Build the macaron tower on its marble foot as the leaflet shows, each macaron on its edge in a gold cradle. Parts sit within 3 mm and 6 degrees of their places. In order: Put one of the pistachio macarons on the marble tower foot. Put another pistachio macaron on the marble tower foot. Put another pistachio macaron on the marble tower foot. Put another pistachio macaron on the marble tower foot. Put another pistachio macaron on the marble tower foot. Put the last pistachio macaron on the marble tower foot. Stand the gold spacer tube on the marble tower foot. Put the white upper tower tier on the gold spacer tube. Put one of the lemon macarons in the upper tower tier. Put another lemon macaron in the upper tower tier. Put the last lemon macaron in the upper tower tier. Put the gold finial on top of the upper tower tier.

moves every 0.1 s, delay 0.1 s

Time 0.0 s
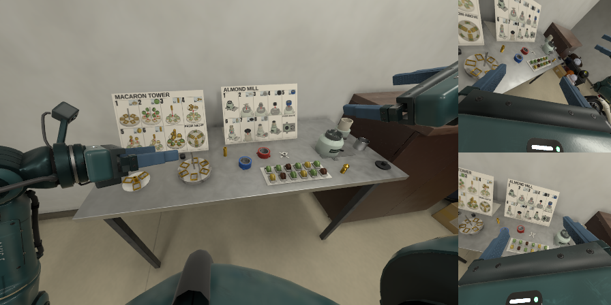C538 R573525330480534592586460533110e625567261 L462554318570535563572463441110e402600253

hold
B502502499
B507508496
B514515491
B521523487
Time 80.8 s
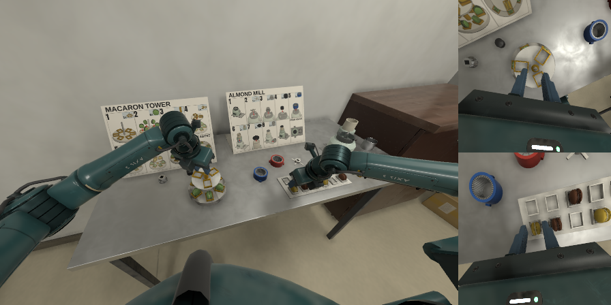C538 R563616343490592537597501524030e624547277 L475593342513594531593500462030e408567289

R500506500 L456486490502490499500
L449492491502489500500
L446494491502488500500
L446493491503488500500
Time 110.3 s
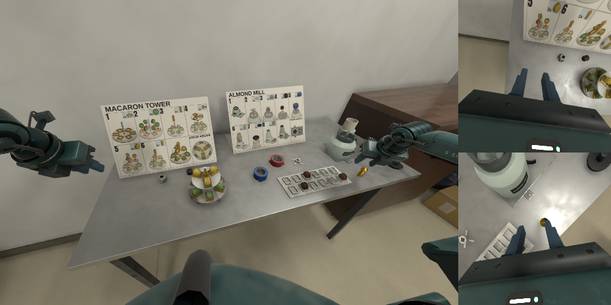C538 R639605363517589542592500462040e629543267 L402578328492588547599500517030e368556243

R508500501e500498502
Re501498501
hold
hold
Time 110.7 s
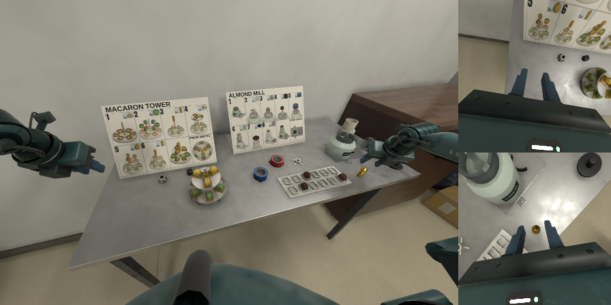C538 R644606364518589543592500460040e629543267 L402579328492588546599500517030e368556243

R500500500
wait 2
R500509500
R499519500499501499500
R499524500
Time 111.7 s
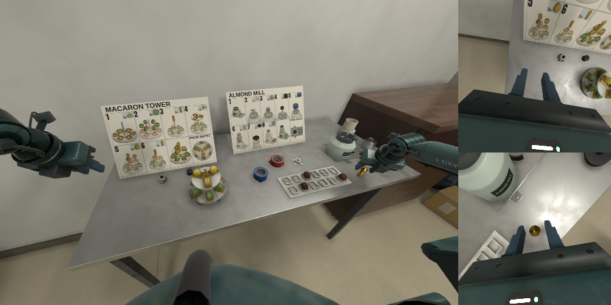C538 R644616364519589542591499459040e628545270 L402579328492588547599500517030e368556243

R500503500
hold
R500500500500500500460
hold
hold
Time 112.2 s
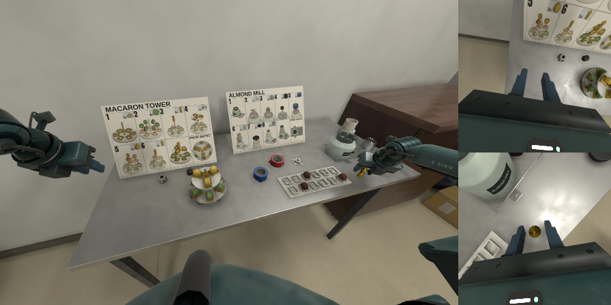C538 R644618364519589542591499459039e627545271 L402579328492588546599500517030e368556243

hold
hold
hold
hold
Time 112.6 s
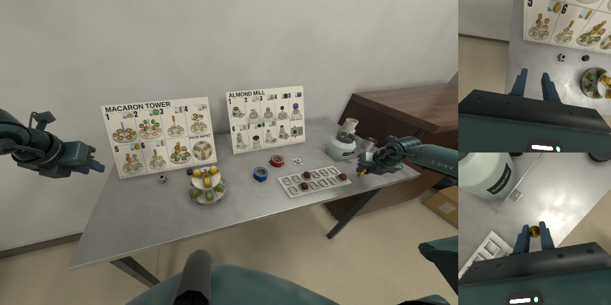C538 R644618364519589542591499459020e627545271 L402579328492588546599500517030e368556243

hold
R500490500
R499480500
R494471499500499500500
R486470499500497500500
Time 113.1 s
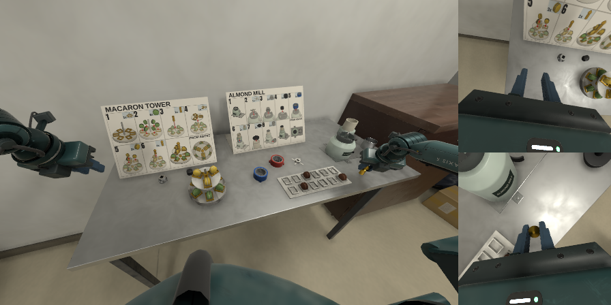C538 R644613364519589542591499459020e628544270 L402579328492588546599500517030e368556243

R471475497500494500500
R456483496500490500500
R446489495500489500500
R444492494500488500500
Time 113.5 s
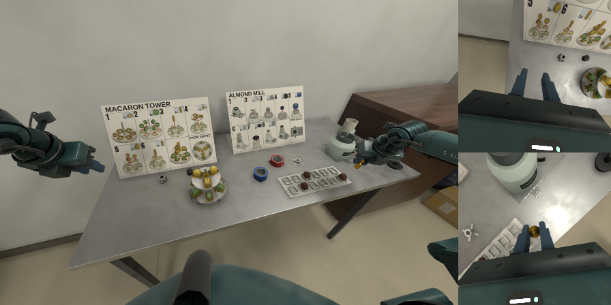C538 R630604362515589544595499470020e629542266 L402579328492588546599500517030e368556243

R443493494500488501500
R443492494500488501500
R442492494500488500500
R442492494500488500500
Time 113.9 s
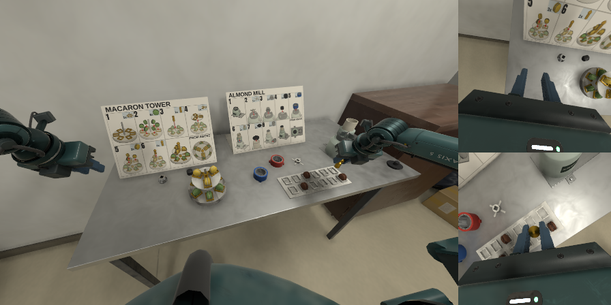C538 R606600360507588546599499486020e629542266 L402579328492588546599500517030e368556243

R443492494500488501500e495499515
R443492493500488501500e494499518
R443492494500488500500e491500522
R443493493500488500500e489501524
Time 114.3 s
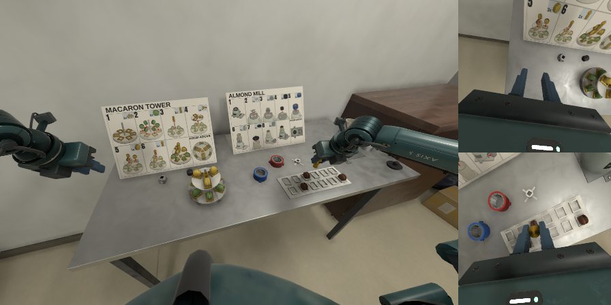C538 R582597357499588547600499503020e627542272 L402579328492588546599500517030e368556243

R443492494500488500500
R443492493500488500500
R443492494500489500500
R443492493500488501500
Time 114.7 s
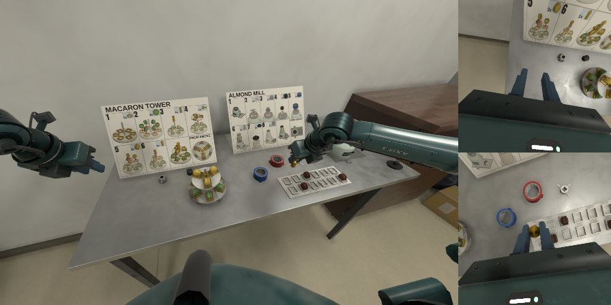C538 R558594355492589546598499520020e622543282 L402579328492588547599500517030e368556243

R443491493500488501500
R443491493500488500500e472496533
R443492493500488500500
R443492493500488500500
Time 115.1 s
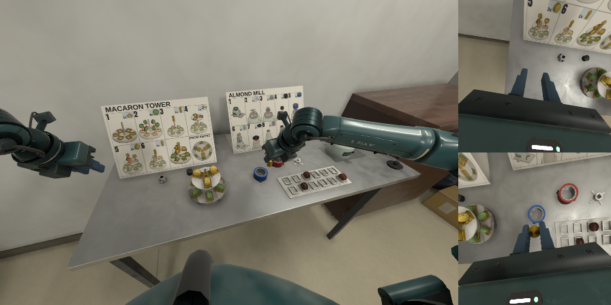C538 R534590352484589544593499537020e612543296 L402579328492588546599500517030e368556243

R443492492500488501500
R443492493500488501500
R443492493500488500500
R443492493500489500500e456493524
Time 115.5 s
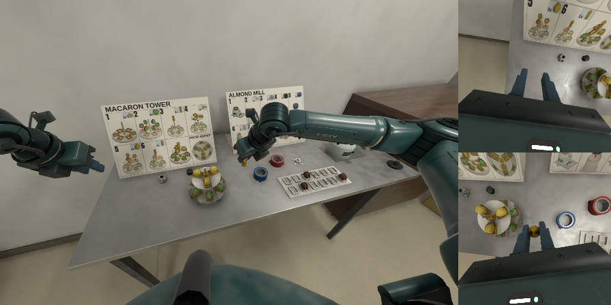C538 R510587349476589540585499552020e597542308 L402579328492588546599500517030e368556243

R444492492500489500500
R446493493500489500500
R453493494500490501500
R462496495500492501500
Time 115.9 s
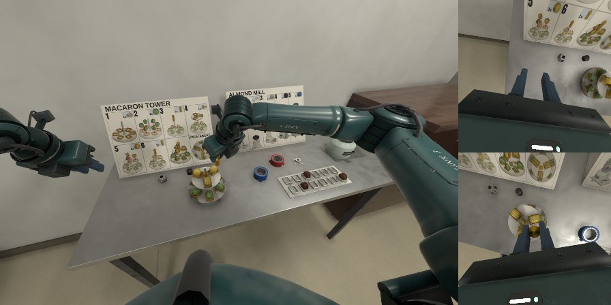C538 R487583347471589535576499565020e579539317 L402578328492588546599500517030e368556243

R477502496500495500500
R489506498500497500500
R497506500
hold
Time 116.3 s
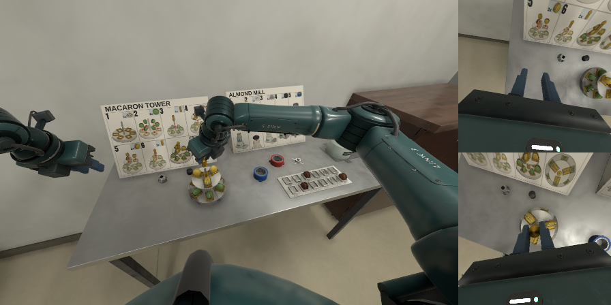C538 R478584346468589533571499570020e569540319 L402578328492588547599500517030e368556243

hold
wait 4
R500501500
R499503501
R499505502501501500500
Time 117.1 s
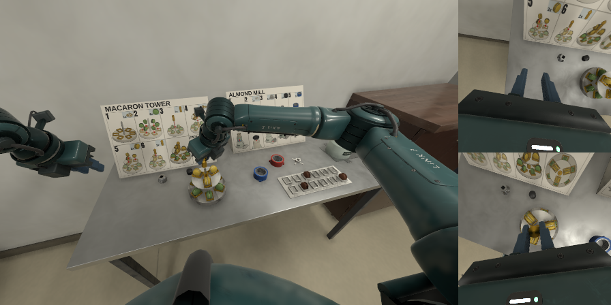C538 R478585346468589533571499570020e569540319 L402578328492588546599500517030e368556243

R499506502
R499506501
R500506500
R500506500
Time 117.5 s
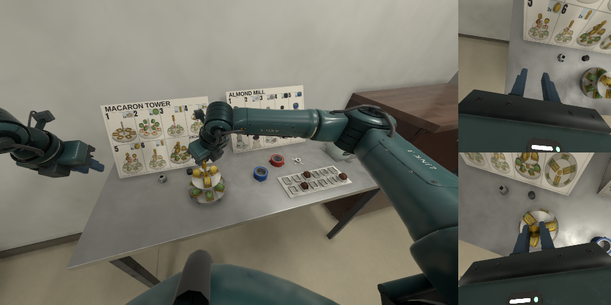C538 R478587346468588534572499570020e569542319 L402578328492588546599500517030e368556243

R500506500
R500506500
R500506500
R499506500
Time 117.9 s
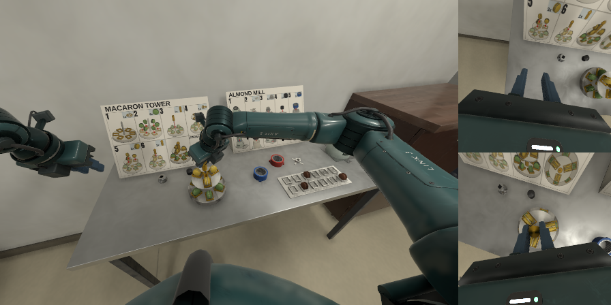C538 R478589346469589534572499570020e569543319 L402578328492588547599500517030e368556243

R500506500
R500506500
R500506500
R500504500
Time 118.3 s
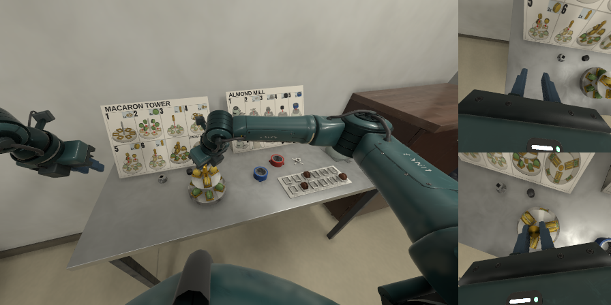C538 R478592346468588534572499570020e569544319 L402578328492588546599500517030e368556243

hold
hold
R499500500500500500514
hold
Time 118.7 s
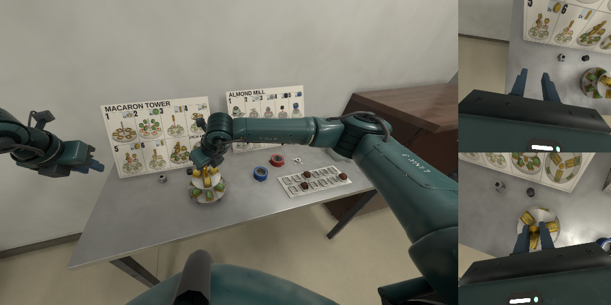C538 R478593346468588534572499570020e569545319 L402578328492588546599500517030e368556243

R500500500
hold
hold
hold
R500491500
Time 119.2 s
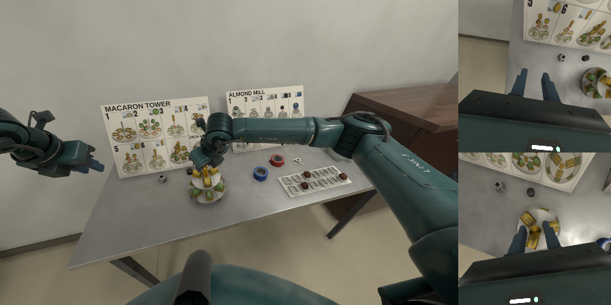C538 R478593346468588534572499570034e569545319 L402578328492588546599500517030e368556243

R502481499
R509475497500501500500
R519475494500502500500
R534480490500504500500
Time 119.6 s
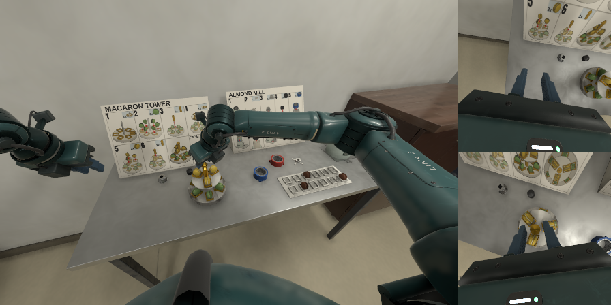C538 R479587346468588534572499569034e570542319 L402578328493588546599500517030e368556243

R545487486499505500500e541491488
R551492484499506500500e546493483 Le499495498
R550494484500506500500e544496480
R544496486500505499500e538497480
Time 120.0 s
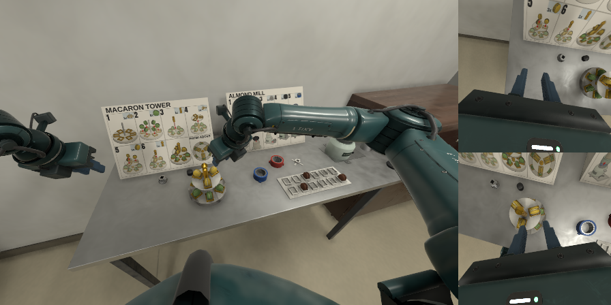C538 R496581340470588536577499564034e586539314 L402579328492588547599500517030e368556243

R535495489500504499500
R525497492
R516499495499502500500
R508499498
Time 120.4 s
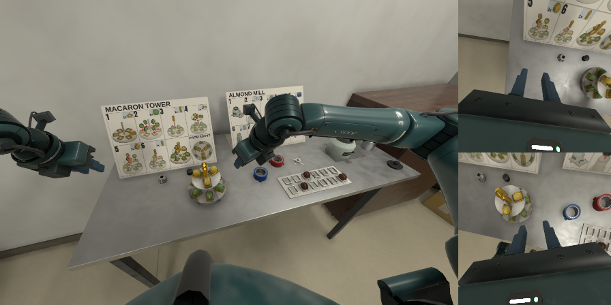C538 R511579335473588538580498560034e599537307 L402579328492588547599500517030e368556243

hold
hold
hold
hold
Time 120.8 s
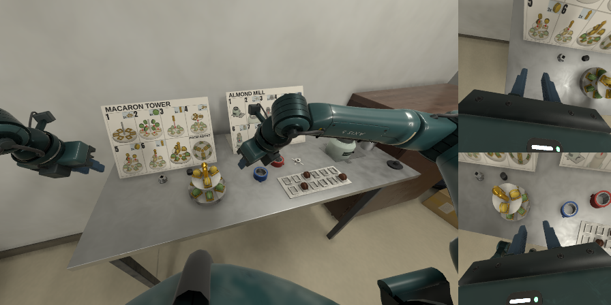C538 R513578335473589538581499559034e601537305 L402579328492588547599500517030e368556243

hold
hold
hold
hold
